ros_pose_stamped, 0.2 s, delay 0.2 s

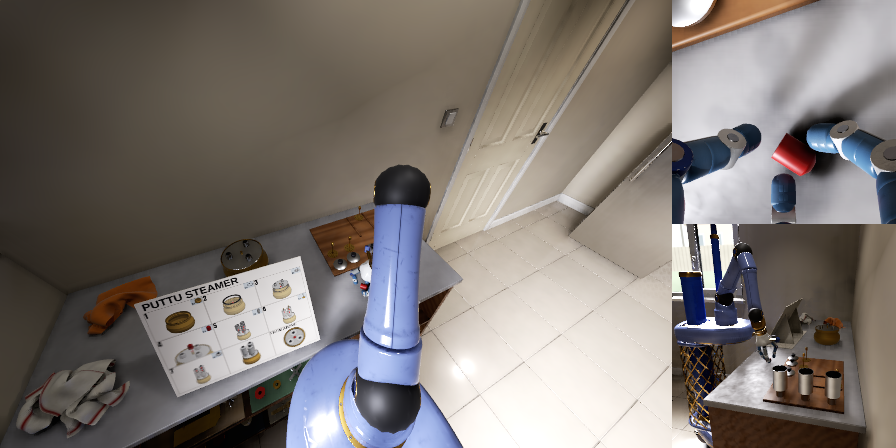R 403 -181 23, 19 17 -97, -69 -68 -25, 37, tips 0 -26 146, 23 13 146, -23 13 146. Base. Camera 15 115 786, 66 -31 -68, -42 -91 0
pose: {position: {x: 0.4029, y: -0.1806, z: 0.0228}, orientation: {x: -0.914, y: 0.385, z: -0.055, w: 0.115}}
gripper: {position: 0.0367}
thumb: {thumb_x: 0.0000, thumb_y: -0.0263, thumb_z: 0.1464}
index: {index_x: 0.0228, index_y: 0.0132, index_z: 0.1465}
middle: {middle_x: -0.0230, middle_y: 0.0129, middle_z: 0.1465}
base: {forward: 0.0000, left: 0.0000, turn_left: 0.000}

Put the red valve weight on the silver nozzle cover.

pose: {position: {x: 0.3999, y: -0.1844, z: 0.0274}, orientation: {x: -0.886, y: 0.371, z: -0.107, w: 0.257}}
gripper: {position: 0.0375}
thumb: {thumb_x: 0.0000, thumb_y: -0.0258, thumb_z: 0.1462}
index: {index_x: 0.0230, index_y: 0.0130, index_z: 0.1466}
middle: {middle_x: -0.0228, middle_y: 0.0127, middle_z: 0.1467}
base: {forward: 0.0000, left: -0.0001, turn_left: 0.000}
